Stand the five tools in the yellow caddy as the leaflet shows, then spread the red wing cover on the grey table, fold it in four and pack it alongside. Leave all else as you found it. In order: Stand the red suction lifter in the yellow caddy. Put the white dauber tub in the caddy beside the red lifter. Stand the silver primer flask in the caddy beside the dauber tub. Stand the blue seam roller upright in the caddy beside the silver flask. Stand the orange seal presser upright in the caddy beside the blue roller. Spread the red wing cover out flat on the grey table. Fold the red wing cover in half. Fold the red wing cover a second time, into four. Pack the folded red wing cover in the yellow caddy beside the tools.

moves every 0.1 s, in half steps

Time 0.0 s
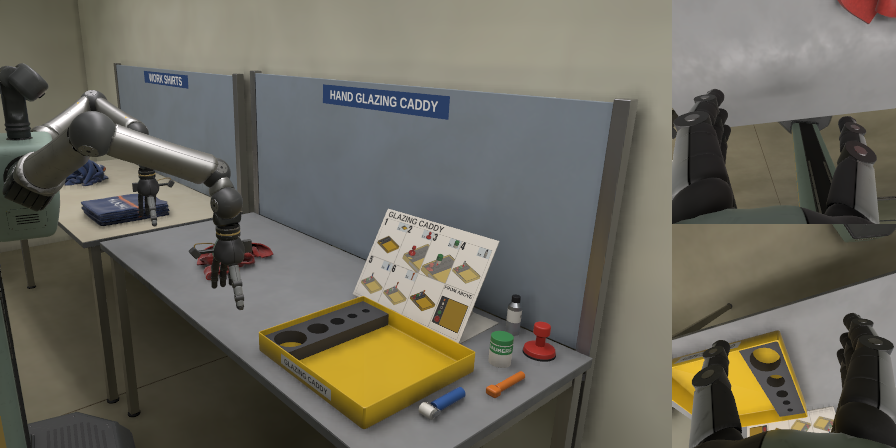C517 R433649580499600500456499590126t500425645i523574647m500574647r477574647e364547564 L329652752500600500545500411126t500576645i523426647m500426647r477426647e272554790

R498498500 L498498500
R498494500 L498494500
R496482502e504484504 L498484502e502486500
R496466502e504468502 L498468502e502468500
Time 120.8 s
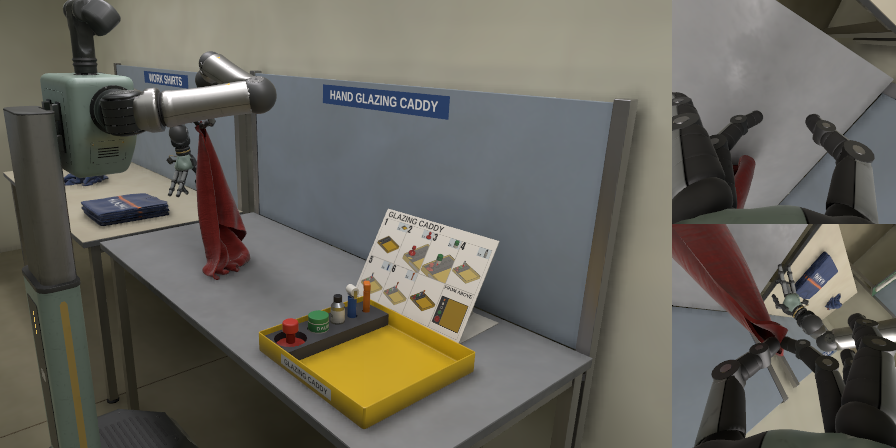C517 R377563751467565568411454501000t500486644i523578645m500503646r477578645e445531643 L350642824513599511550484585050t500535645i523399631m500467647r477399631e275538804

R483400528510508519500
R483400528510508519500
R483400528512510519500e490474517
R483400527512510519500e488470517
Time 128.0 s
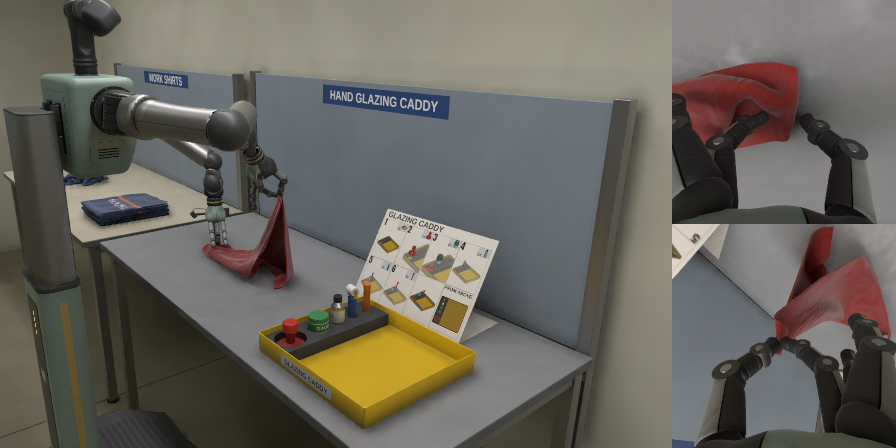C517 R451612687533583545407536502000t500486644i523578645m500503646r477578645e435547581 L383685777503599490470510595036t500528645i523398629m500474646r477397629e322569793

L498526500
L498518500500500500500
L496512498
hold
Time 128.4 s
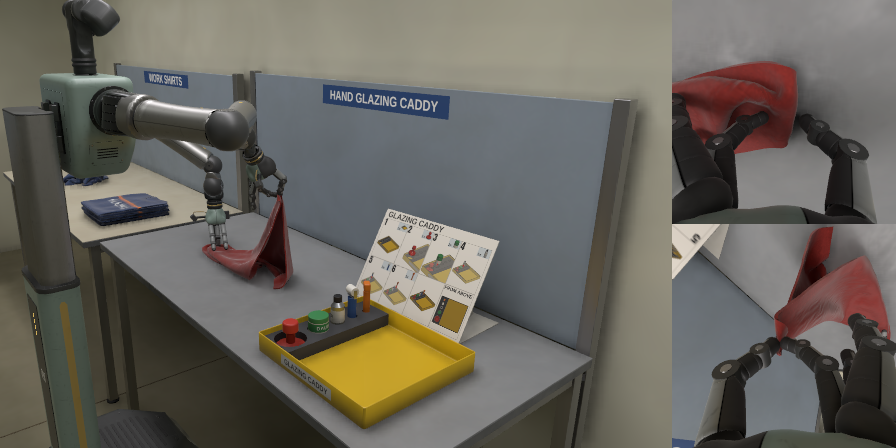C517 R451612687533583545407536502000t500486644i523578645m500503646r477578645e435547581 L384687777503600491470509595035t500527644i523398629m500474646r477397629e323571791

L496510498
hold
Lt500502502
hold
hold
Lt500503502
Lm500499501
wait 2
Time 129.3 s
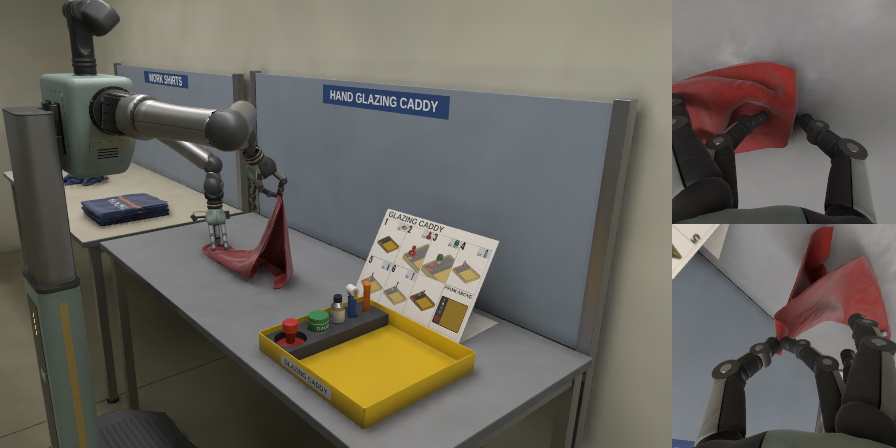C517 R451612687533583545407536502000t500486644i523578645m500503646r477578645e435547581 L384687777503600492470509595035t500527645i523398629m500474647r477397629e323571791

Lt500504502
hold
L496508498
L496506498t500500501m500502500
Lt500495500m500506500
hold
L496506498t500494500m500506500
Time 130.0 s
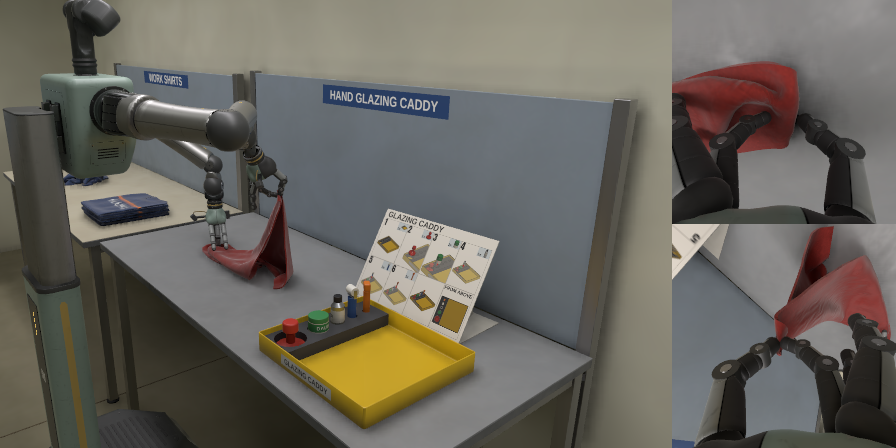C517 R451612687533583545407536502000t500486644i523578645m500503646r477578645e435547581 L384687778503600492470509595030t500525645i523398629m500477647r477397629e323571791

Lt500494500m500506500
Lm500506500
Lt500495500m500506500
Lt500495500m500506500
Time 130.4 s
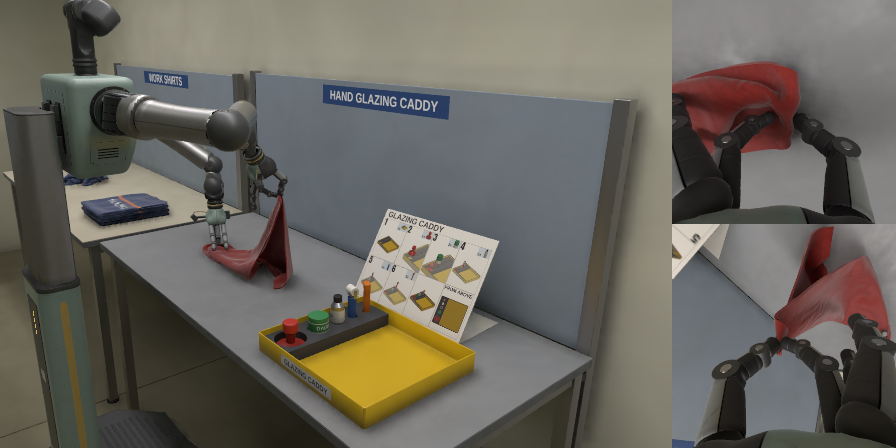C517 R451612687533583545407536502000t500486644i523578645m500503646r477578645e435547581 L384687777503600491470510595020t500520645i523398629m500482647r477397629e323571791

Lt500495500m500506500
Lt500495500m500506500
Lt500495500m500506500
L494504501500500500500t500495500m500501500
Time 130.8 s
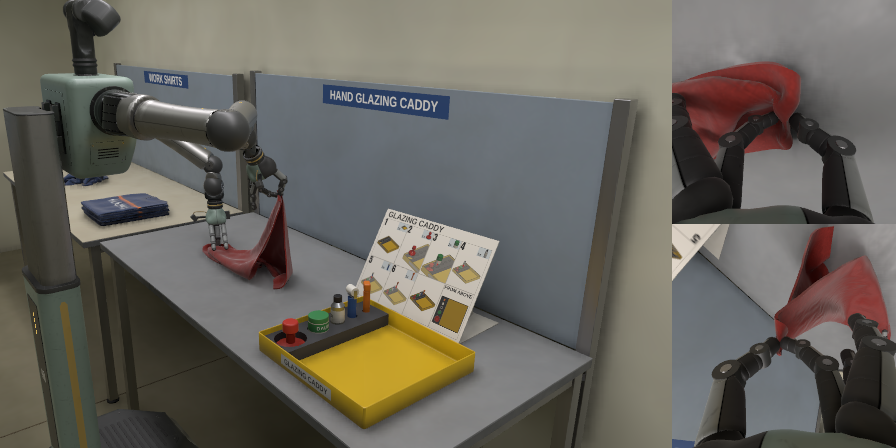C517 R451612687533583545407536502000t500486644i523578645m500503646r477578645e435547581 L384687777503599490470510595010t500515645i523398629m500487647r477397629e323571791

Lt500495500
Lt500495500
Lt500495500
Lt500495500
Lt500494500m500501500
Lt500494500
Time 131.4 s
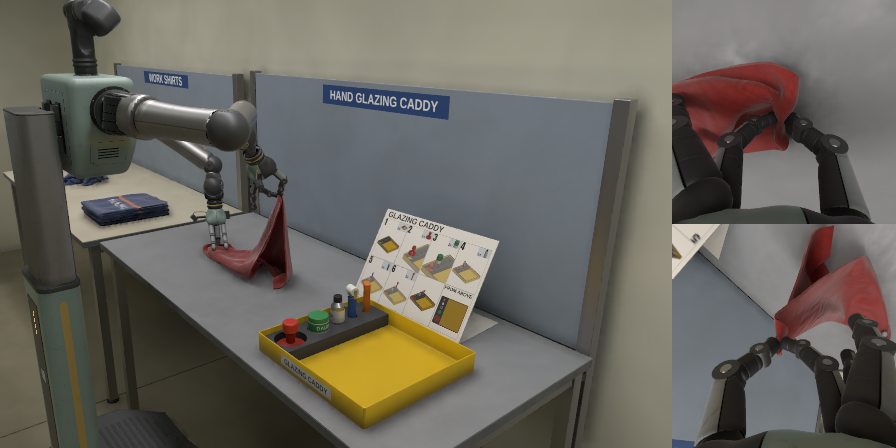C517 R451612687533583545407536502000t500486644i523578645m500503646r477578645e435547581 L384687777503599490470511595006t500509646i523398629m500485647r477397629e322571792

Lt500494500
Lt500494497m500508497
Lt500484491i500504504m500524489r500503502
Lt500476485i500506505m500538479r500506505
Lt500474483m500541475r500507505
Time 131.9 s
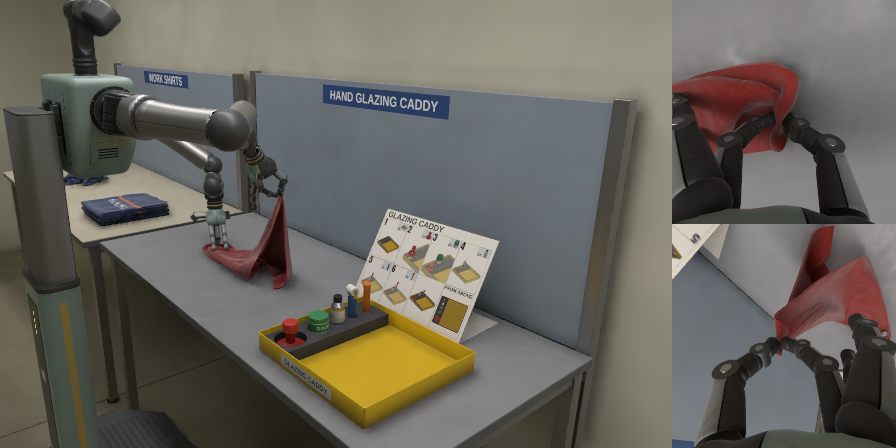C517 R451612687533583545407536502000t500486644i523578645m500503646r477578645e435547581 L384687777503599490470511595002t500505645i523400631m500485646r477400632e322571792

Li500506505r500506505
Li500506505r500506505
Li500507505r500507505
Li500507505
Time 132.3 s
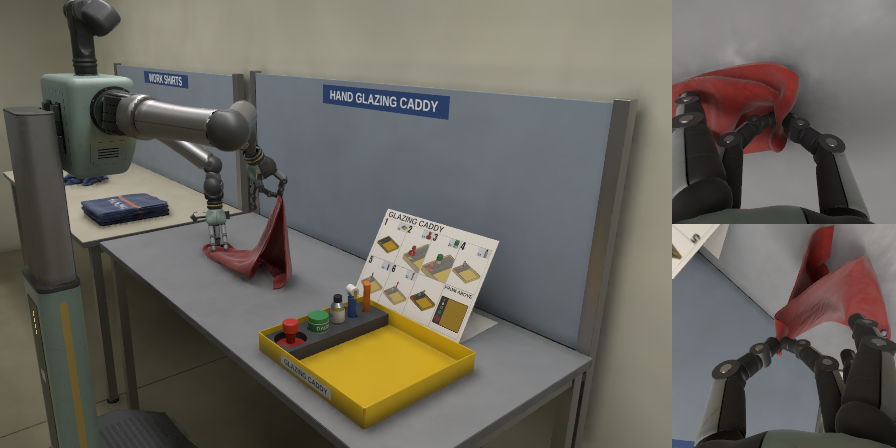C517 R451612687533583545407536502000t500486644i523578645m500503646r477578645e435547581 L384687777503599490470511595002t500505645i523408638m500486646r477409638e322571792

Lr500506504
Li500505503r500507504
Lr500507504
L494496501r500505503
L494490501i500504502r500504502e502486502
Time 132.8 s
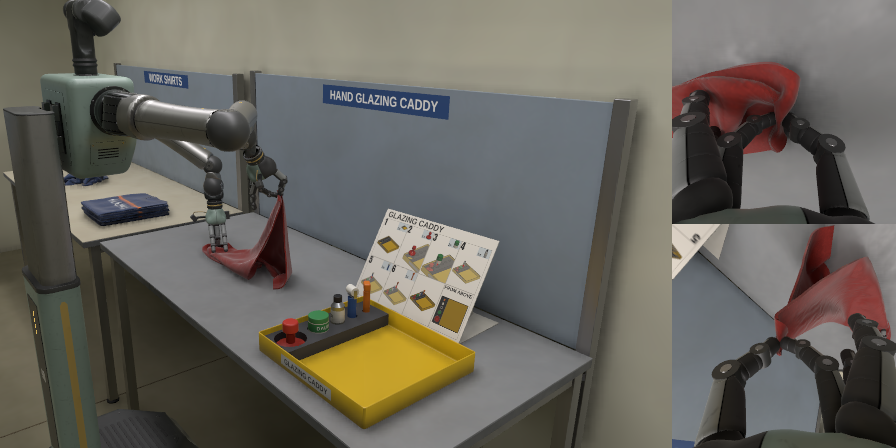C517 R451612687533583545407536502000t500486644i523578645m500503646r477578645e435547581 L384687777503599490470511595002t500505645i523414641m500486646r477416642e322571792

R498496500 L496472504502500498500r500503502
R498494500 L495454506502502496500i500504502
R502486502500498498500 L493432511507506493500i500504502r500502501
R506478503 L486416517511510489500r500500499
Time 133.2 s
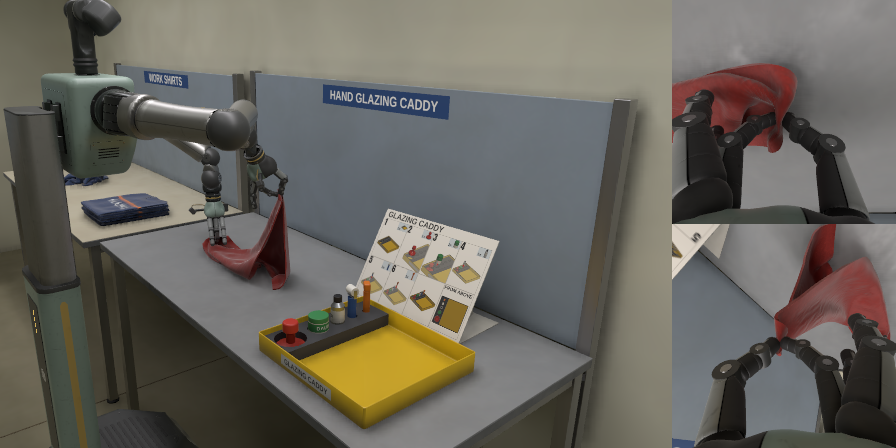C517 R452611687533583545407536502000t500486644i523578645m500503646r477578645e435546581 L383678778506600493472509596001t500505645i523418643m500486646r477419644e318564796

R508474503502498496500 L486402525515512485500i500503501r500499499
R510472505502498496500 L483398527516514483500r500501500
R510472505502498496500 L483396527516514483500i500502501m500539476r500503501e439442524
R512470505500498496500 L485394529516514483500i500502501e438440520
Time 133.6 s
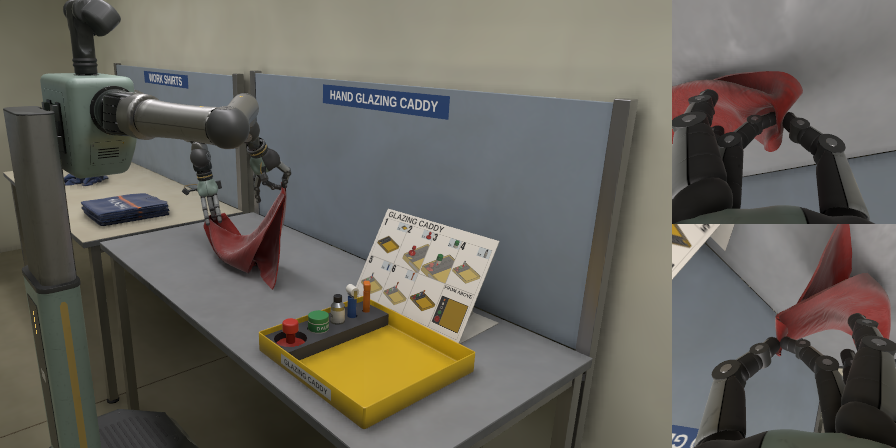C517 R454606688534581547408538501000t500486644i523578645m500503646r477578645e435545581 L381659783516599502481501598001t500505645i523421644m500486646r477419644e305552802

R512470503500498496500 L485394529518514484500e438448514
R512472503502496496500 L485398529518514484500
R512472501502498496500 L485400529516514483500
R512470503502498496500 L483396528516514483500e432458501
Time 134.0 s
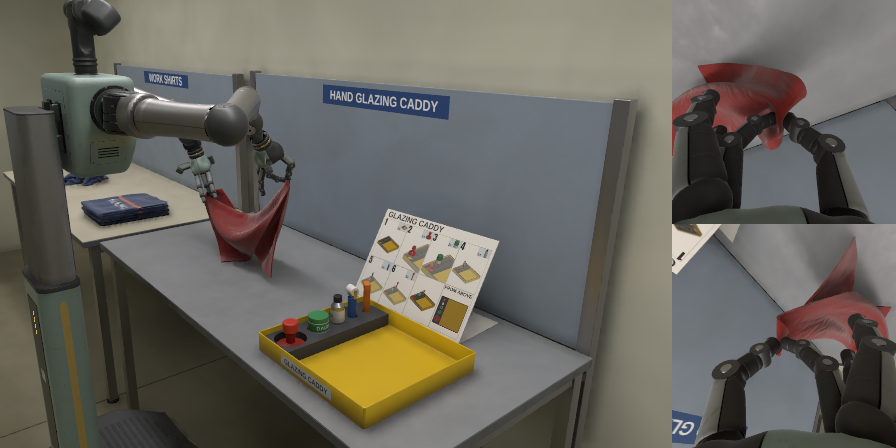C517 R457600689535580549409540500000t500486644i523578645m500503646r477578645e435544580 L378636790530595512491490599001t500505645i523422645m500486646r477422645e289542804

R510470505502498496500 L483396527518514482500e432462497
R512472503500498496500 L485398527518514482500e434470494
R512470503500498496500 L485396529518514484500
R512470503502498496500e502486504 L485396529516514483500
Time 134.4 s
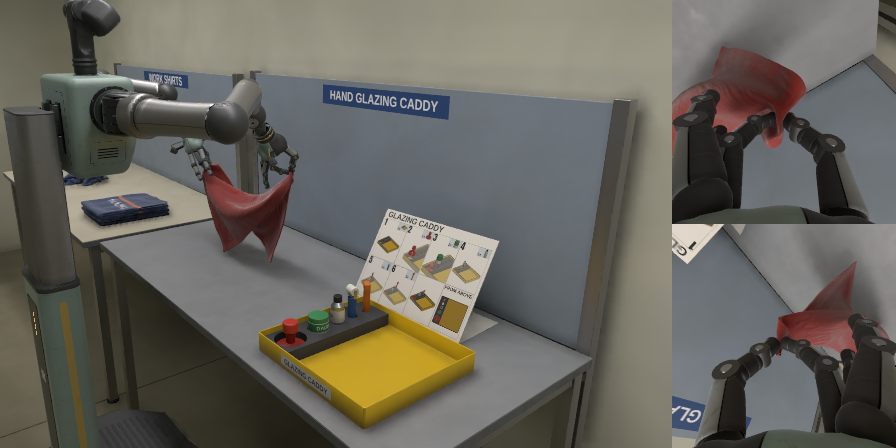C517 R460593690537578550410543498000t500486644i523578645m500503646r477578645e435543581 L375610797545587521501476597001t500505645i523422645m500486646r477422645e273535803

R512472503502498496500 L485400527516514483500
R510474501502498496500 L488406525516514483500
R508480501 L490424521513510487500
R506486501500498498500 L493450513509506491500
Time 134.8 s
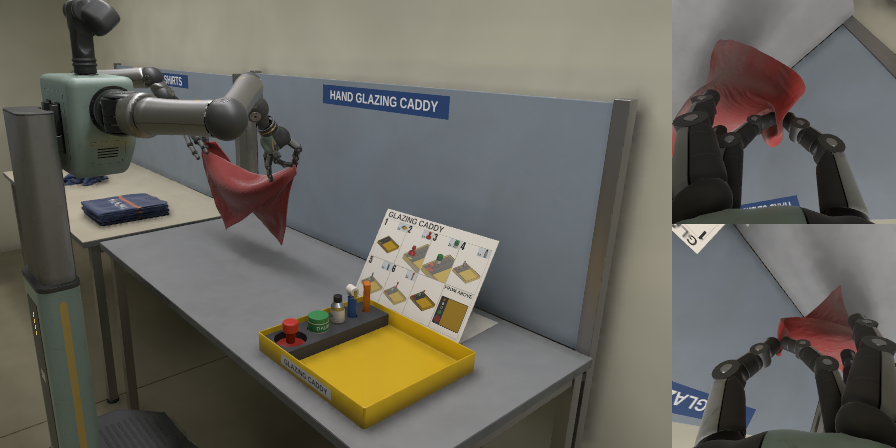C517 R463588691537577552411545498000t500486644i523578645m500503646r477578645e435541581 L373590803557578525506465593001t500505645i523422645m500486646r477422645e260533800

L497474506
L498492502
R498498498
hold
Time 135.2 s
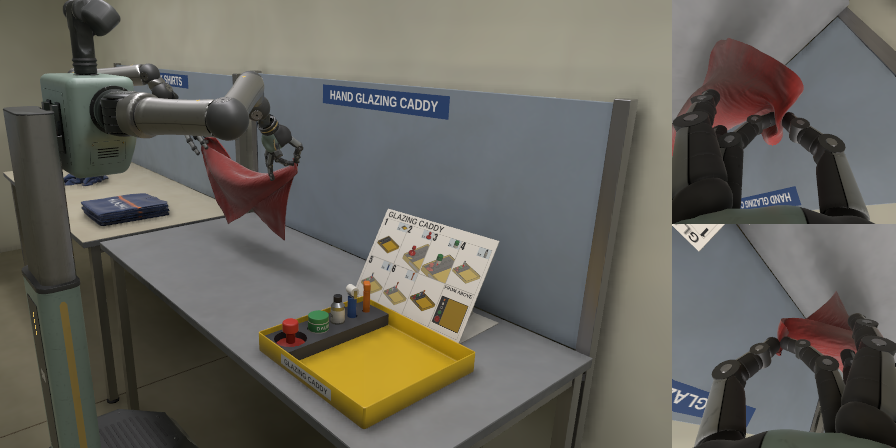C517 R464587692537577552411545497000t500486644i523578645m500503646r477578645e435540581 L373587804559577526507463593001t500505645i523422645m500486646r477422645e258533799

hold
hold
hold
R498498496 L498498498
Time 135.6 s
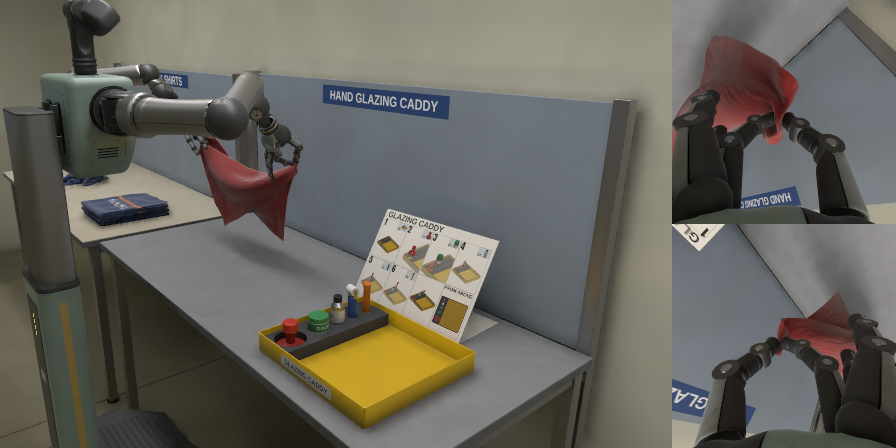C517 R464587691537577552411545497000t500486644i523578645m500503646r477578645e435540581 L372587804559577526507463593001t500505645i523422645m500486646r477422645e258533799

hold
hold
L496498498
hold
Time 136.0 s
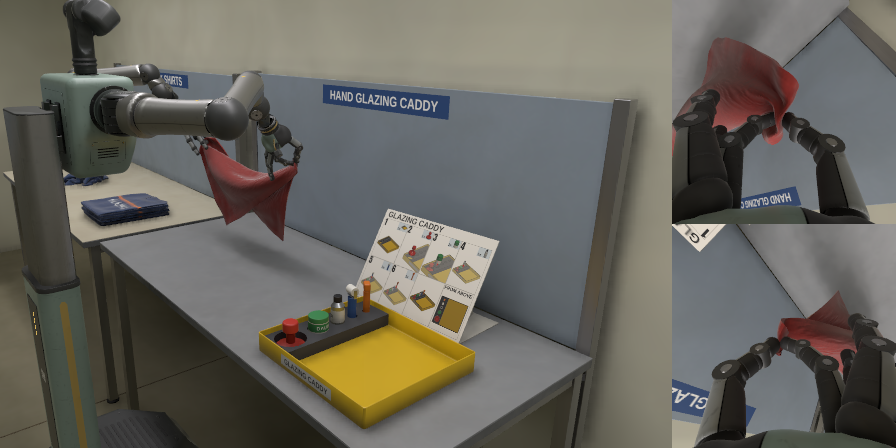C517 R464587691537577552411545497000t500486644i523578645m500503646r477578645e435540581 L372587804559577526507463593001t500505645i523422645m500486646r477422645e258533799

hold
L498498498
hold
hold
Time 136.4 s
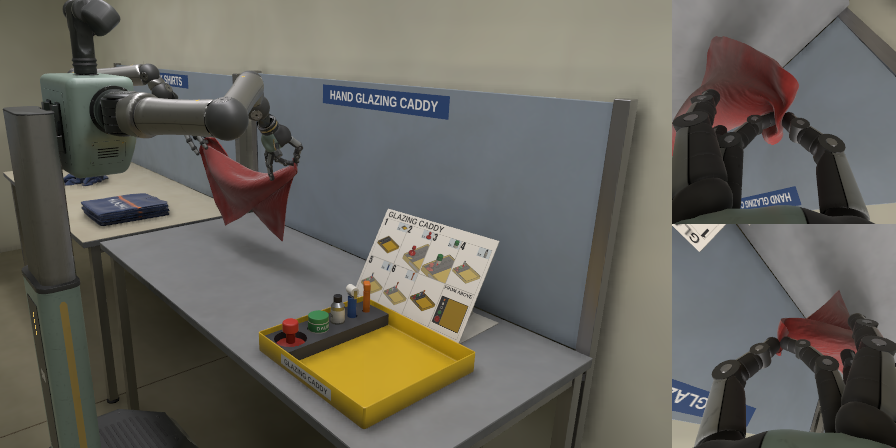C517 R464587691537577552411545497000t500486644i523578645m500503646r477578645e435540581 L372587804559577526507463593001t500505645i523422645m500486646r477422645e258533799

hold
R487500489500498504500 L487500491498506502500
R474502477497494508500 L472502479495510506500
R454504461495490514500 L451502463493516509500
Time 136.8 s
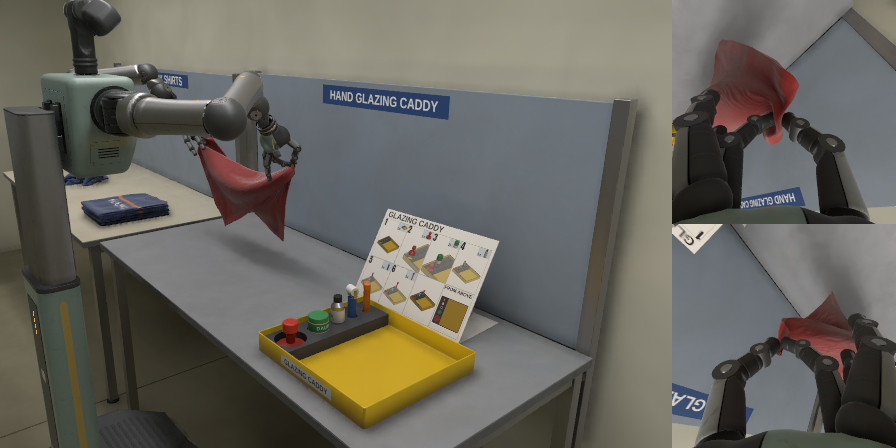C517 R461588689534578552410543495000t500486644i523578645m500503646r477578645e434540579 L370588802558578522511465593001t500505645i523422645m500486646r477422645e256534798

R437504450492486519500 L434504451489522513500
R427506441492484523500 L423506442485526515500
R424510436490482525500 L419508440482528516500
R424512438489482527500 L421510440484528517500
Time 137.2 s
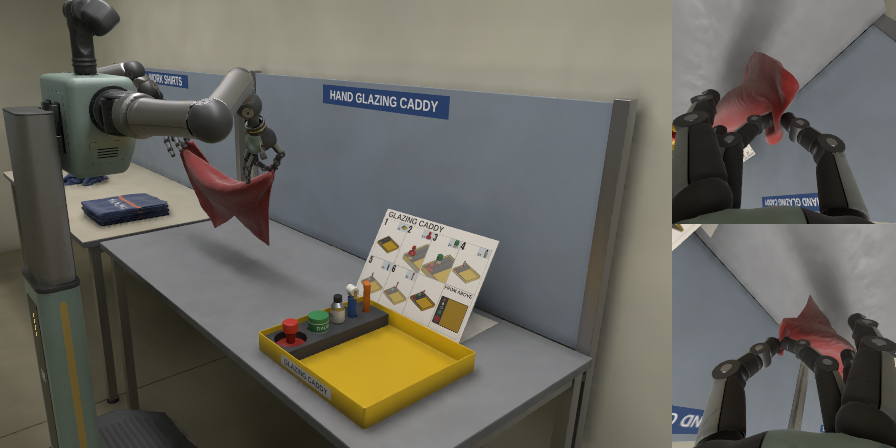C517 R446590677515586549405527482000t500487644i523578645m500503646r477578645e427540570 L354590790552585504531477592001t500505645i523422645m500486646r477422645e245537794

R429516441489484527500 L427514445484528519500
R448528457486486521500 L446526459488524521500
R470542477483488514500 L470544475492518521500
R500564502479494508500 L500564498498510524500
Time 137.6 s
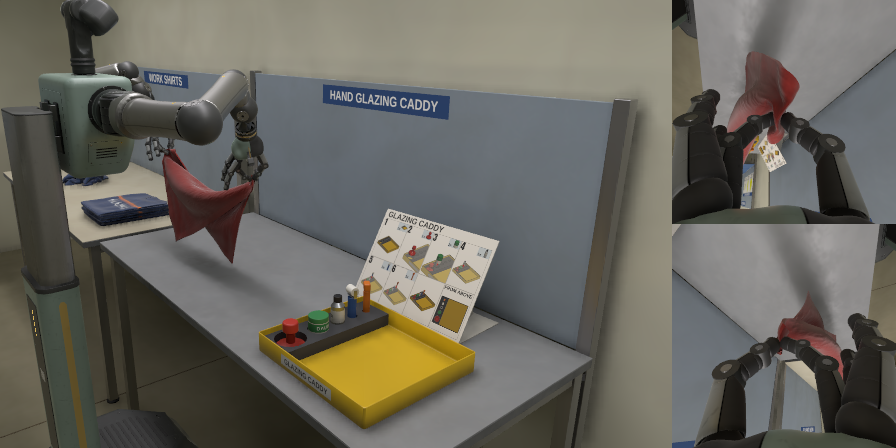C517 R435595667498591542405511471000t500487644i523578645m500503646r477578645e424541567 L343594780541591489547489587001t500504644i523422645m500486646r477422645e243539793

R524578520476498502500 L526578519506504525500e583476538
R535586532474500499500e562508584 L537586528510500523500
R537586534476502496500e556502586 L541586530510498521500
R539580532483502492500e543500577 L539582530511498515500
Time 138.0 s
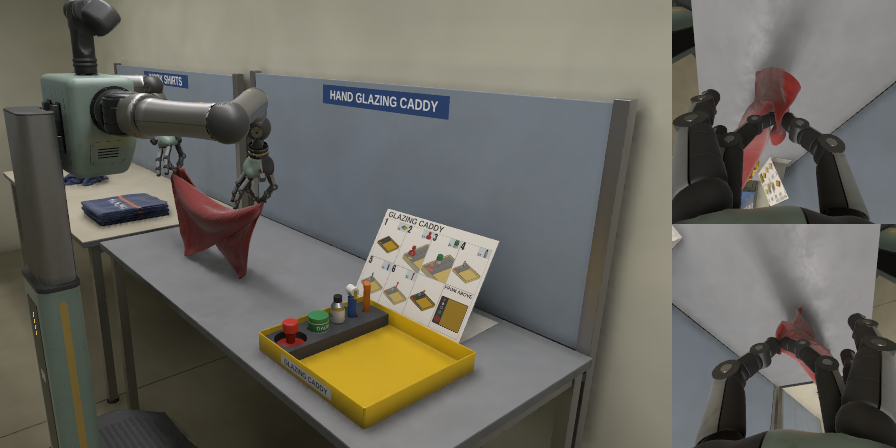C517 R440612672495597525405504468000t500487644i523578645m500503646r477578645e437543583 L348612785523597491551496586001t500504644i523422645m500486646r477422645e262535801

R541578532489504491500e533506570 L541578532511496507500
R545576535497508490500e525516557 L545576535510492501500
R548574539503510490500 L548574539509490495500
R550574541505510490500 L550574541509490493500
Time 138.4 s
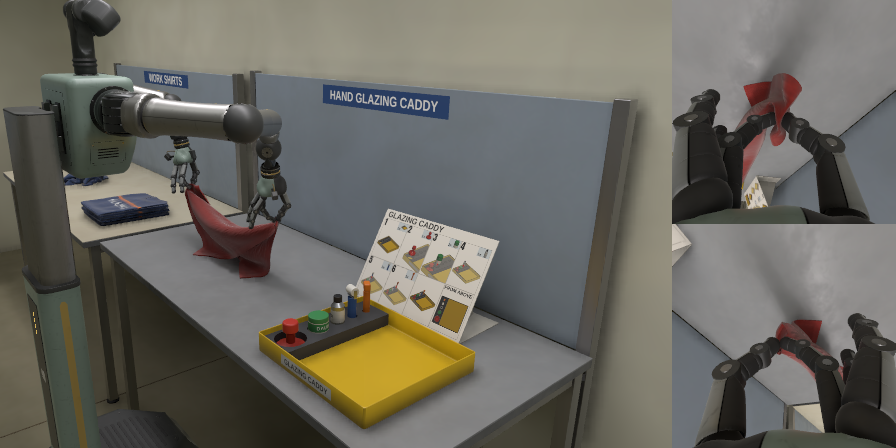C517 R452632681503598519404508473000t500486644i523578645m500503646r477578645e442546596 L360632794519598499547492588001t500504644i523422645m500486646r477422645e277539804

R550574541505510488500 L550574541511490493500
R550576541505510488500 L552574541511490493500
R552574541505510488500 L552574539509490491500
R552574541505510488500 L552574539509490491500e553536497
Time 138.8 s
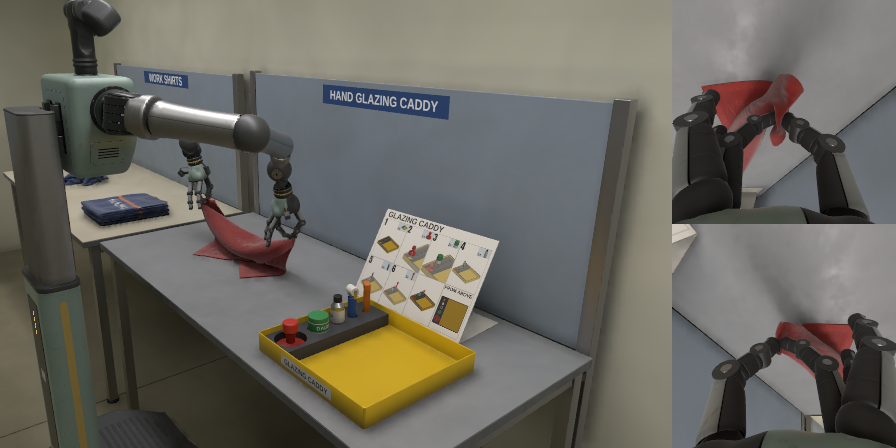C517 R463649691512597521403516480000t500486644i523578645m500503646r477578645e445554606 L372649803523597507540484590001t500504644i523422645m500486646r477422645e288547804

R550572541505510488500 L550572539509490493500e557536494
R550572539505508488500 L552570541511492493500e557542490
R552572541507506489500 L552572541511494491500e558546486
R550568541507504489500 L550568539511496491500
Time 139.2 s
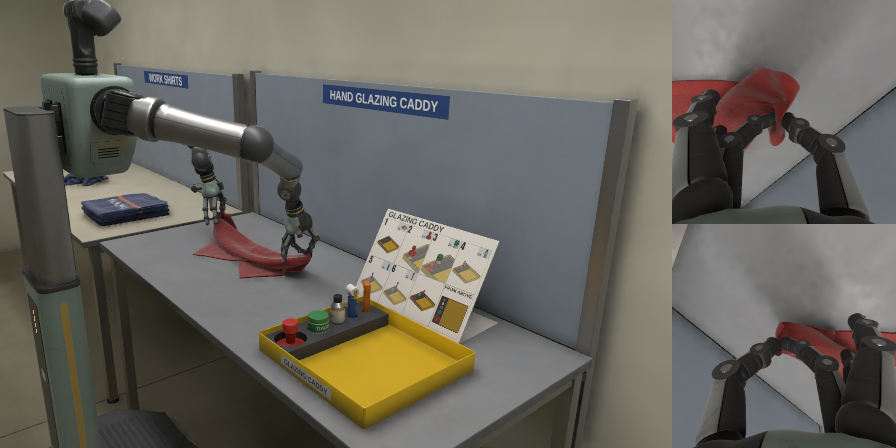C517 R475666700521595524404524486000t500486644i523578645m500503646r477578645e445562618 L383666813527595515534476591001t500504644i523422645m500486646r477422645e301556802

R545558537505504488500 L547558537509498491500
R533542527505502490500 L533542527507498493500
R521526516 L520526518505500494500
R507510507 L509510507
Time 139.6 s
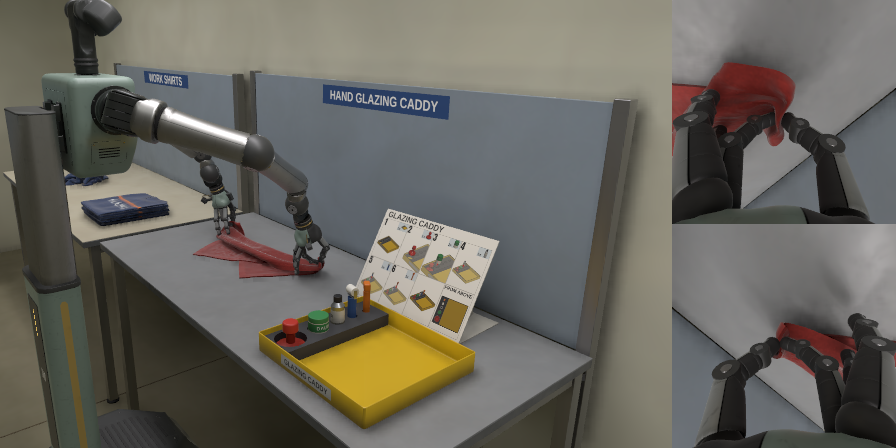C517 R483676707526593526405530488000t500486644i523578645m500503646r477578645e444569627 L391676819530593520532470590001t500505644i523422645m500486646r477422645e309563799

hold
hold
L498498500502498500500
hold
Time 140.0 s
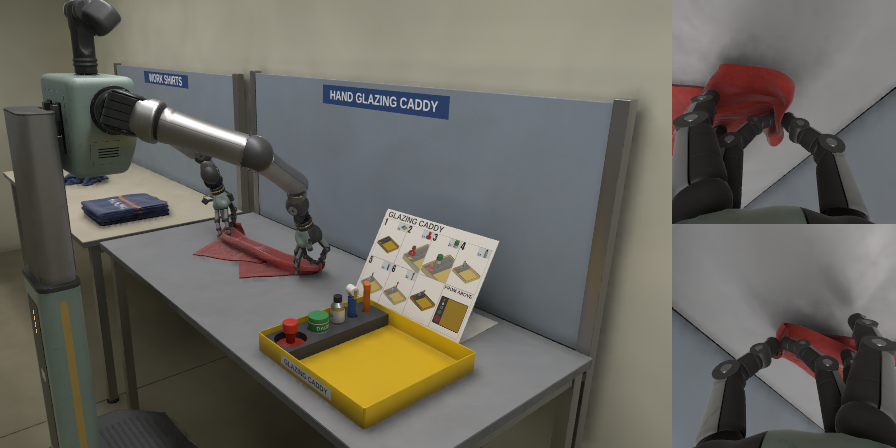C517 R483677707527593526405530488000t500486644i523578645m500503646r477578645e444569627 L392677820531593521531469590001t500505644i523422645m500486646r477422645e309564799

hold
hold
R498498500500500498500
Lt500479486i500498499m500536479r500498499
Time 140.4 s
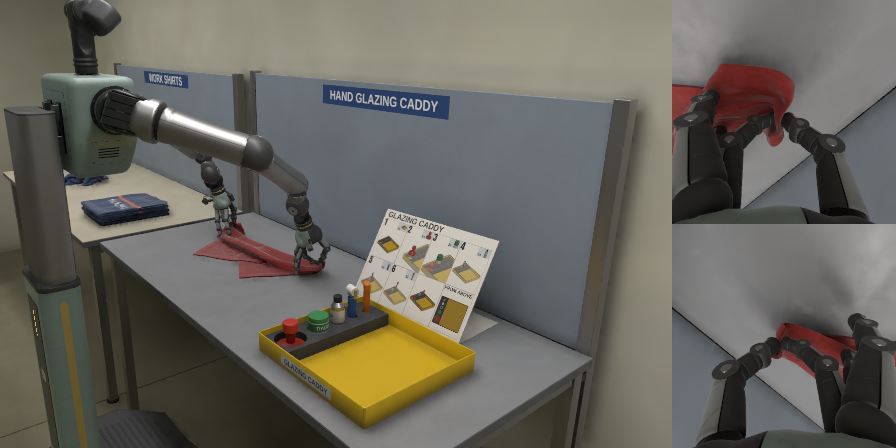C517 R483677707527593526406531488000t500486644i523578645m500503646r477578645e444569627 L392677820531593521531469590001t500505644i523422645m500486646r477422645e310564799

R498498498 Lt500493494i500488494m500521490r500489494
Lt500510500i500481488m500502499r500483490
Lt500515501i500483490m500495501r500481488
Lt500516501i500487491m500493501r500484489
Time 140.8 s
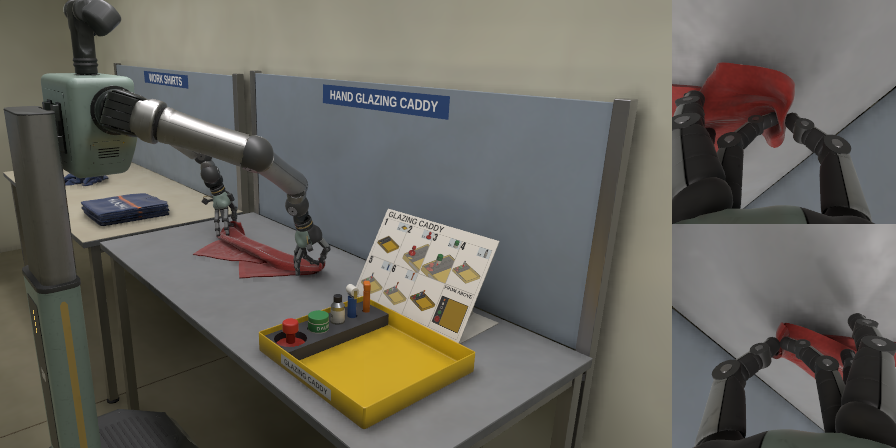C517 R483677707527593526406531488000t500486644i523578645m500503646r477578645e444569627 L392677820531593521531469590005t500509644i523410639m500487646r477411639e310564799

L498498498t500513500i500490492m500492501
Lt500505500m500496500
Lm500499500r500498498
L498494498t500502500i500497497m500498500
